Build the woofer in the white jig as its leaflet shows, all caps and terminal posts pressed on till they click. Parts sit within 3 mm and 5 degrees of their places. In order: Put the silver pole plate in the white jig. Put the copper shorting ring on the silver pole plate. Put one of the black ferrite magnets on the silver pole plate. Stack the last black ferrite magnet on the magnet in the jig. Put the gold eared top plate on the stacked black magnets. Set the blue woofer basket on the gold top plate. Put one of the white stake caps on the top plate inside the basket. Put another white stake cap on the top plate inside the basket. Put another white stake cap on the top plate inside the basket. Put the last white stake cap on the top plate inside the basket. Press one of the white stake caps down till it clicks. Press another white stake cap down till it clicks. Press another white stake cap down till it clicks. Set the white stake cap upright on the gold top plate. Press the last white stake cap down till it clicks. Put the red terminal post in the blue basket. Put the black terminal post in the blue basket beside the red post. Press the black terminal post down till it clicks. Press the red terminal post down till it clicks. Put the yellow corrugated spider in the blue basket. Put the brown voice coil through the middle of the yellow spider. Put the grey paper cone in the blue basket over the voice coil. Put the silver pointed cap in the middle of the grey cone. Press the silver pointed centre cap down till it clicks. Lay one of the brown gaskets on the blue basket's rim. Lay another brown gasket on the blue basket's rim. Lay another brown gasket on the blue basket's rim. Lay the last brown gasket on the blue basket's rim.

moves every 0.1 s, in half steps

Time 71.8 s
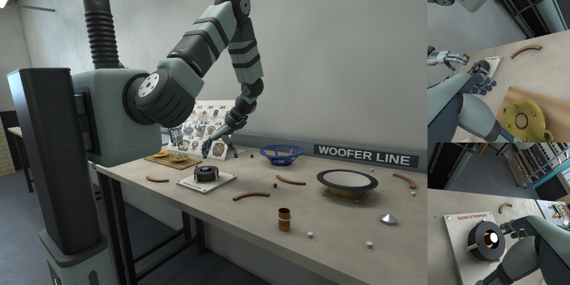C514 R501561455500600498404500529080t513482599i517593602m503597601r489597599e514454418 L450565525496600492471507595080t513516600i518404600m503403601r490402598e395479528

R559466473500536500500i500503498 L506528492497532501500m500499500
R559466473500538500500i500503498 L505524494499528502500
R559468473503538499500i500503498 L504520495500522500500
R559468473503536499500i500503498 L504518495500518500500
R559470473500536500500i501503498 L502512496499512502500
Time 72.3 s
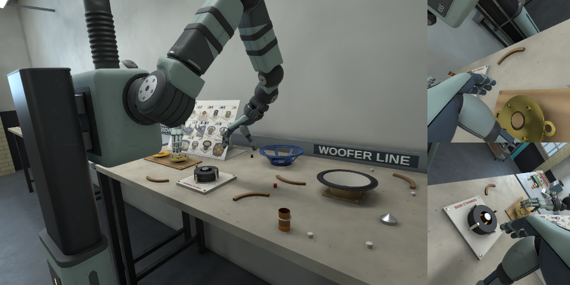C514 R517553449499600500419500559080t513482599i517593603m503597601r489597599e517450401 L451571524494599491494508599080t513519599i518403600m503402601r490402598e409480527

R559470473500536500500i501503498
R559472475501536498500i500503498
R554474475501536498500i500503497
R549478477500532500500i500504497 L496500498
R544484481500528500500i500504497
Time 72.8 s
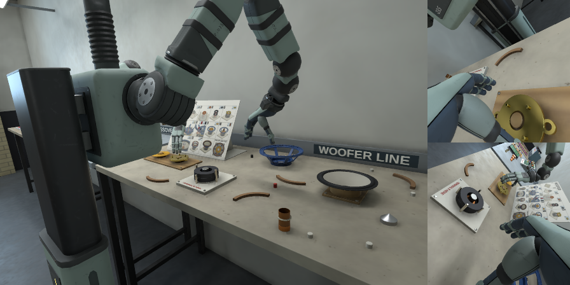C514 R532546443499600500442500581080t513482599i517593603m503597601r489597599e517448389 L452572524493599491496509600080t513519599i518403600m503402601r490402598e410481527

R536490484501524498500i500503497
R528496487501518498500i500503498
R516500490500512500500i500503498
Ri500503498
R500500500i500503498
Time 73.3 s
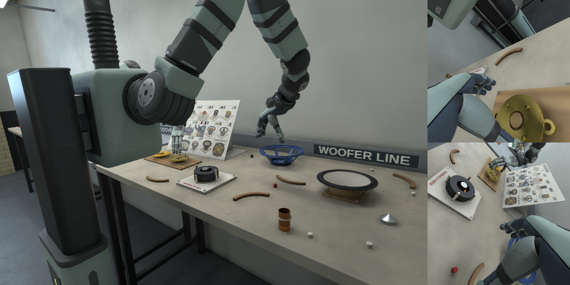C514 R539545440500600500455500589080t513482599i517593603m503597601r489597599e518448385 L452572524493599491496509600080t513519599i518403600m503402601r490402598e410481527

Ri501503498
Ri501503498
Ri500503498
Ri500503497
R496498498i500504497
Ri500504497
Ri500503498
R498500499i500503498
Ri500503498
Ri500503498 L498500499
Ri500503498 L501514503501502498500
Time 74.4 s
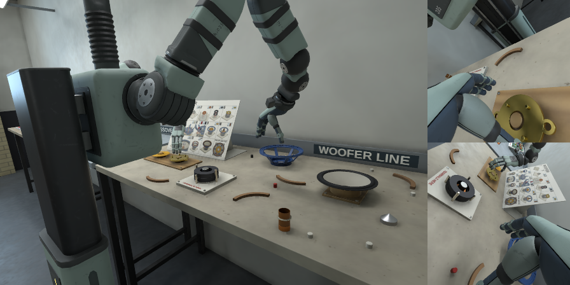C514 R539545441500600500454500589080t513482599i517593603m503597601r489597599e518448385 L451572524493599491496509600080t513519599i518403600m503402601r490402598e410481527

Ri501503498 L502528505e522516500
Ri501503498 L500538504e525516499
Ri500503497 L498540499e520518501
Ri500504497 L499532493
Ri500504497 L499520488
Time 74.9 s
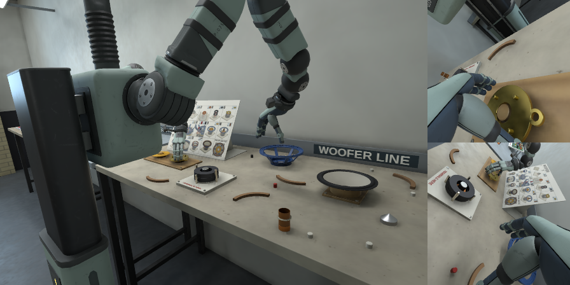C514 R539546441500600500454500589080t513482599i517593603m503597601r489597599e518448385 L452581525493599491497508600080t513519599i518403600m503402601r490402598e415485527

Ri500503498 L498508490
Ri500503498 L498502495
Ri500503498
Ri500503498
Ri500503498
Ri500503498
Ri501503497 Lt500497501i500501501m500502501r500501501
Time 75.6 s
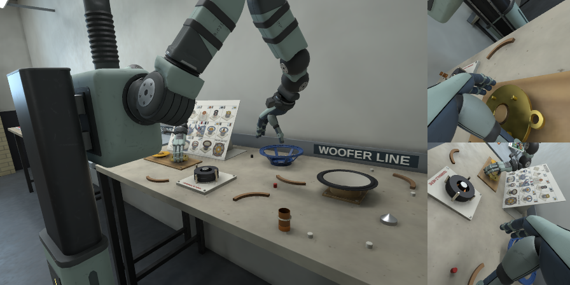C514 R539545441500600500454500589080t513482599i517593603m503597601r489597599e518448385 L452582524493599491497508600080t513519599i518403600m503402601r490402598e415485527

Lt500494503i500504503m500505503r500504503
Lt500499500i500505503r500505503
Ri500502499 Li500507504m500505503r500505503
Lt500502499i500507503m500505502r500506502
Lm500505501r500505502
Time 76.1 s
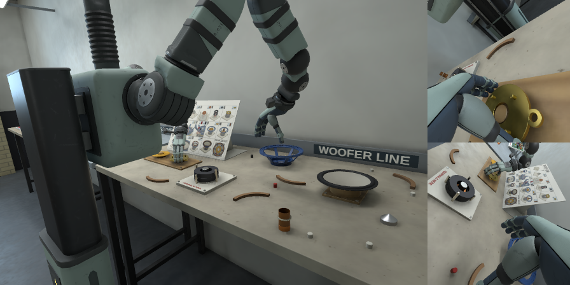C514 R539545441500600500454500589080t513482599i518596600m503597601r489597599e518448385 L452582524493599491497508600080t513517599i518410604m503409604r490408601e415485527

Li500504502m500505501r500505501
Li500503501r500505500
Li500505501m500505501r500505500
Li500503500m500505500r500505500
Li500497499m500505500r500505500
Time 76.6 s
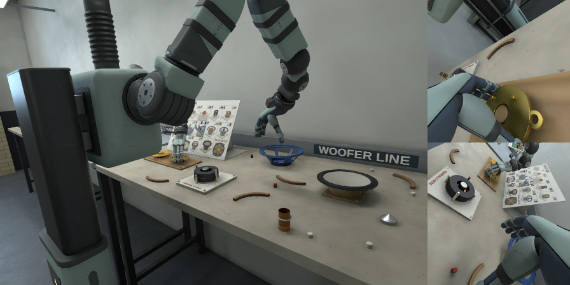C514 R539545441500600500454500589080t513482599i518596600m503597601r489597599e518448385 L452582523493599491497508600080t513519599i517418606m503416605r490416602e415485527

Lm500505500r500505500
Lm500505500r500505500
Lm500501500r500505500
Lt500494502i500501500r499500500
Lt500490504i500503501m500502500
Lt499487504i500505501m500503500r500499500
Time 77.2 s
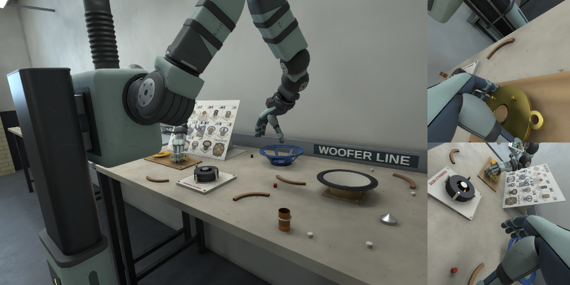C514 R539545441500600500454500589080t513482599i518596600m503597601r489597599e518448385 L452582524493599492497508600080t513516600i517417606m503418605r489421602e415485527

Lt499490503m500505500r501503500
Lt498493502
Lm500507500
hold
L498498499498500499500
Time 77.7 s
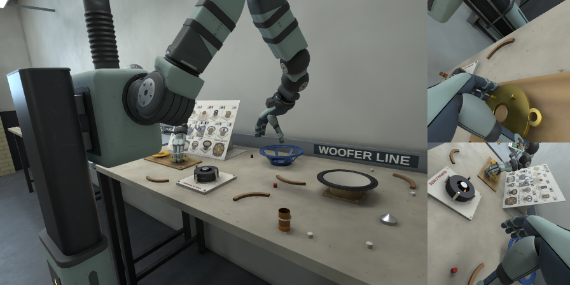C514 R539545441500600500454500589080t513482600i518596600m503597601r489597599e518448385 L452582524493599492497508600080t514513602i518417606m503417605r490419602e415485527

L499492502497500501500
L499484502497500501500t496495501m501508500
L501468498
L503456490
L512450470
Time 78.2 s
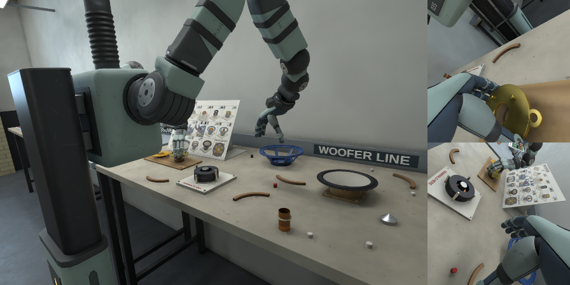C514 R539545441500600500454500589080t513482600i518596600m503597601r489597599e518448385 L453576523493599490497509600080t513514602i518417606m503417605r490419602e414482526

L524454450
L535460432
L541466420
L545472411
L547478407498500499500e517506497
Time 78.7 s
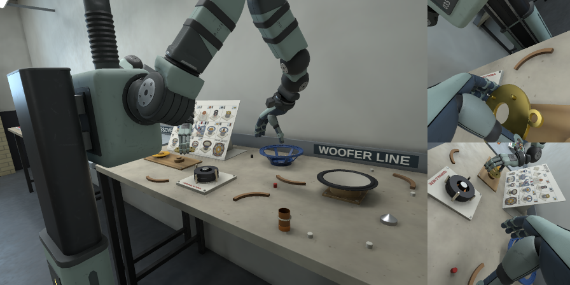C514 R539545441500600500454500589080t513482600i518596600m503597601r489597599e518448385 L463567503493599491497509600080t513514602i518417606m503417605r490419602e414476524

L547482407
L544486408
L545488406500498500500
L546492404
L546498409
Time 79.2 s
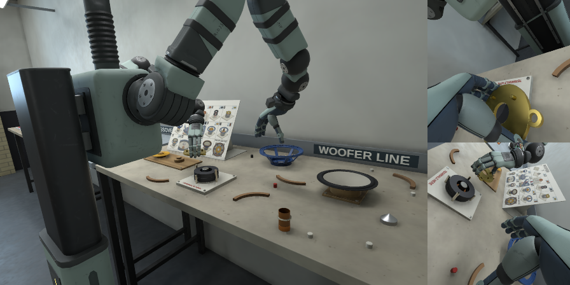C514 R539545441500600500454500589080t513482599i518596600m503597601r489597599e517448385 L476565479492599491496509600080t513514602i518417606m503417605r490419602e423478522

L542502416498500499500
L535508426e548526483
L529512439
L521518457t498495501i499504501
L511520472
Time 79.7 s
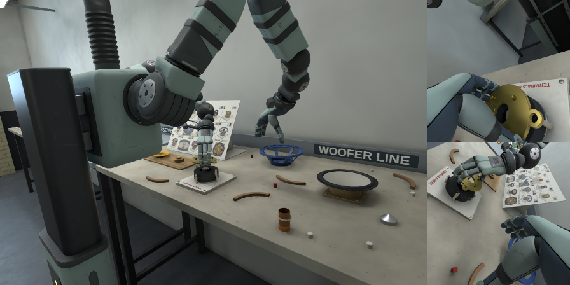C514 R539546441500600500454500589080t513482599i518596600m503597601r489597599e517448385 L485568463492599490496510599080t513514601i517417606m503417605r490419602e435484517

L502514486
hold
hold
R496498500
hold
hold
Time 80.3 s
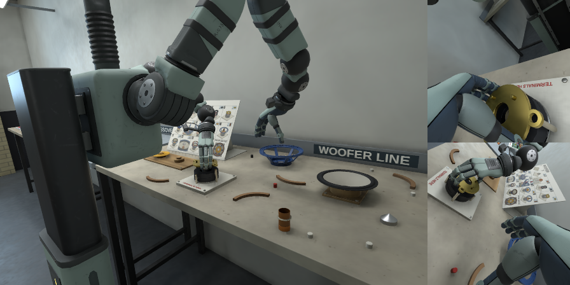C514 R539546441500600500454500589080t513482599i518596600m503597601r489597599e517448385 L485570462492599490496510599080t513514601i517417606m503417605r490420602e436485516

L498502499504500497500
L499508497506502496500
L497510496
L496508498
L497504501501500498500
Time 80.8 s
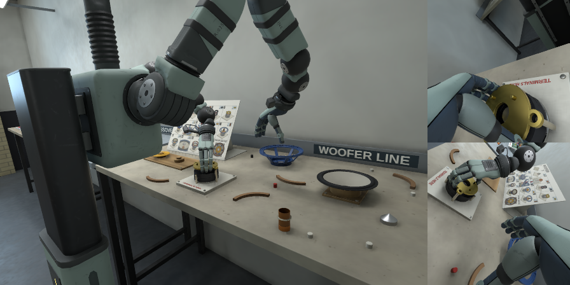C514 R539546441500600500454500589080t513482599i518596600m503597601r489597599e517448385 L485572462494600493498507600080t513514601i517417606m503417605r490420602e438485515

L497500501
hold
hold
L496498498502500501500
L496500498
L496502498
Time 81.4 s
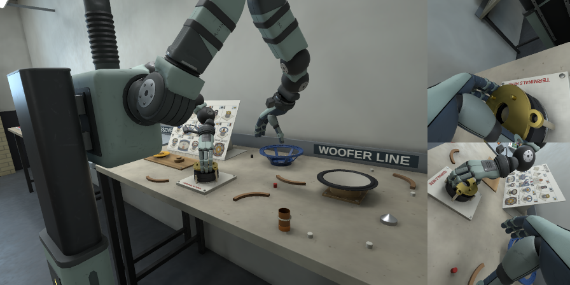C514 R539546441500600500454500589080t513482599i518596600m503597601r489597599e517448385 L485573462494600494498506600080t513514601i517417606m503417605r490420602e438485515

L496504500
L496506500
L496506500
L498506499
L498506499
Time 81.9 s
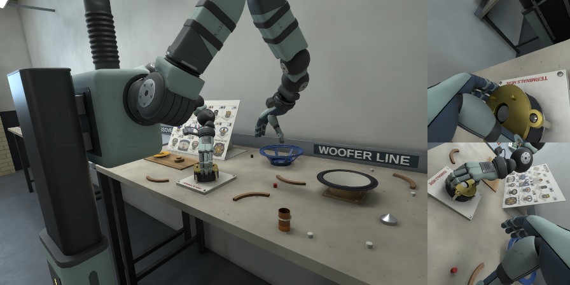C514 R539546441500600500454500589080t513482599i518596600m503597601r489597599e517448385 L485575462494600494498506600080t513514601i517417606m503417605r490420602e439486515

L498504499
L496504500
hold
L497496501
hold
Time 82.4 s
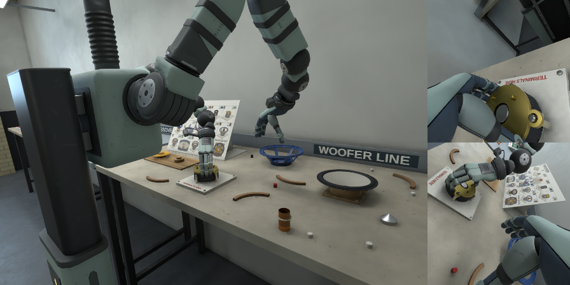C514 R539546441500600500454500589080t513482599i518596600m503597601r489597599e517448385 L485575461494600493498506600080t513514601i517417606m503417605r490420602e439487515

hold
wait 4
Rt500501501i500499501m500499501r500497501
Rt500503502i501496503m501497502r500478502
Rt500506503i502494504m502495503r501447488
Rt500506503i502494503m502494503r502444466
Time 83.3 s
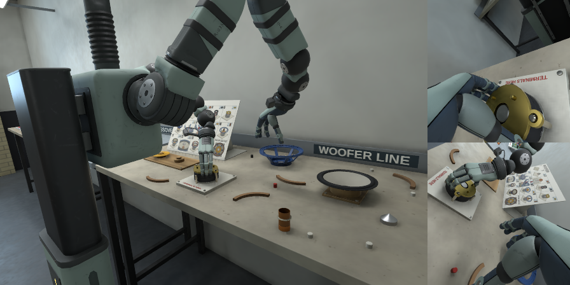C514 R539546441500600500454500589080t512486602i519592603m504594604r489558596e517448385 L485575461494600493498507600080t513514601i517417606m503417605r490420602e439487515

Rt500505502m501495502r503462459
Rr502487468
hold
hold
R502494510502508501500t500507501i500497501m500497500r500500498 Lt499496501i500502501m500504501r500503501
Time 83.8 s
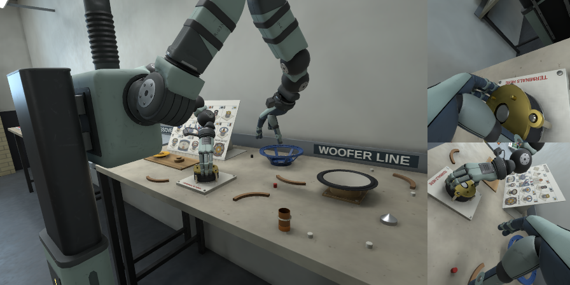C514 R539545441500600500455500589080t512490603i520590604m505590605r492534557e517448385 L485575461494600493498507600080t513514601i517417606m503417605r490420602e439487515

R507490519504518502500t500510501i500494501m500494500 Lt500499500i500501500m500501500r500501500
R511492528504526502500t500512501i500491501m500491500 Lt500501500i499500500m500499500r500499500
R514498531506532501500t500512500i500490500m500489500 Li500499500
R516502536506536501500t500512500i500490500m500489500 Lt499501500m500499500r500499500
R518506537508536502500t500512500i500490500m500489500 L496496498t500500499m500499500r500498500
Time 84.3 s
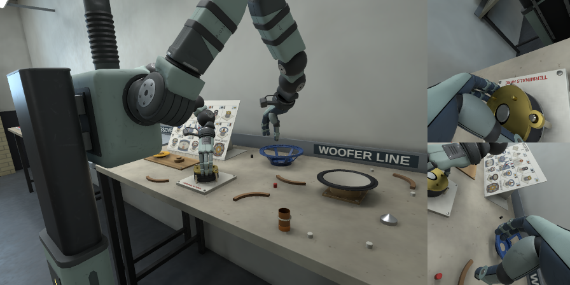C514 R543545449499600505480495598055t513508604i520575605m505575605r492534556e518449385 L485575462494600494498506600080t513517601i517415606m503416605r489418602e439487515

R519508540508536502500t500512500i500489500m500489500 L496486498t499503497i500497499m500496500r500496500
R519508540507538499500t500512500i500489500m500488500 L496476500t499506495i500490495m500491498r500492500
R517510539507538499500t500512500i500489500m500488500 L490464511500494500500i500490495m500489496r500489498
R515510538507536499500i500489500m500488500 L481458526500486500500t500502499i500491496r500488496
R515510538507536499500t500502500m500495500 L472458544501478498500t501499501m500495498
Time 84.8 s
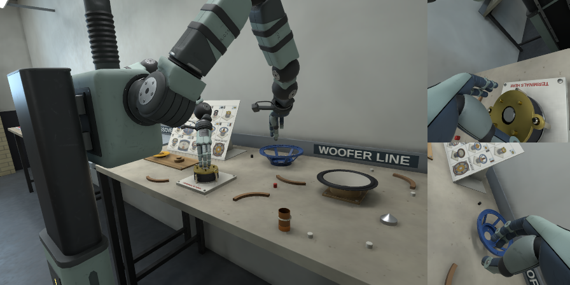C514 R549548460501599511514489598022t512523604i520559605m505558605r492534556e521451390 L483567465494600493491506599080t513522597i517408603m503404601r489405600e434482517

R516510541508538497500t500502500i500495500m500495500 L466460557501472498500t501497502i501495497r500496498
R516512541508538497500t500500499i500499500m500499500 L460462565503466499500t502498502i501496497
R517512539506538496500t501505498i500498499m500497499r500500498 L457464570503464499500t501497502
R517512539506538496500t500501500i500498500m500498500r500500499 L457464570503462499500
R517512539506536496500t500501500i500498500 L455466571503462499500t498498501e397494521
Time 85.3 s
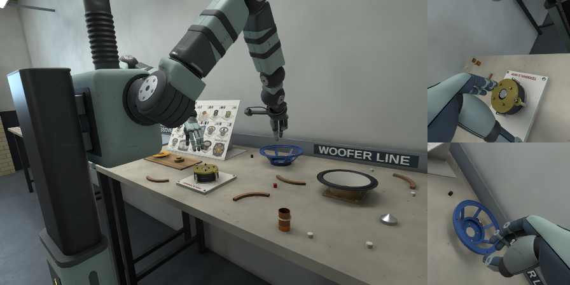C514 R554552471508598516546483587016t513526604i520555605m505554605r492534555e520452402 L473558483498600494460504592080t514518600i518407603m503403601r489403598e410476525

R517514539506536496500t500504499i500497499m500498499r500500499 L456468570503462499500
R517514539506538496500t500500501i500499500m500499500r500500501 L457470570503462499500t499500500
R517514539507538495500t500501500i500499500m500499500r500499500 L459470571503462499500i500497498
R517514539505538494500t500497501i500501501m500501501r500500501 L456470572504462500500i500497498
R519514540505538494500 L457472570504462500500i500497498
